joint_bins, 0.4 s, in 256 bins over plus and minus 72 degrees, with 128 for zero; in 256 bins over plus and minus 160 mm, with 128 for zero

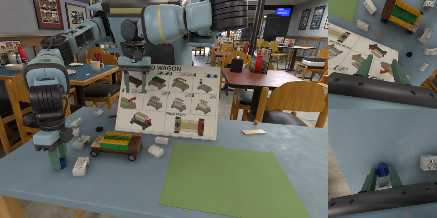R joints 98 5 -94 46 -100 73 -62, 612 -73 19, 0 0 -100, -97 -26 0, 30. L joints 121 23 -100 127 -91 80 -57, 339 54 191, 1 -1 -100, 34 -94 1, 49. Torso joints 414. Base. Camera 982 383 401, -88 -29 -37, -32 95 2

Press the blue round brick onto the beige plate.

131 132 128 139 128 132 135 45 128 128 128 128 128 128 128 113 128 128 128 128
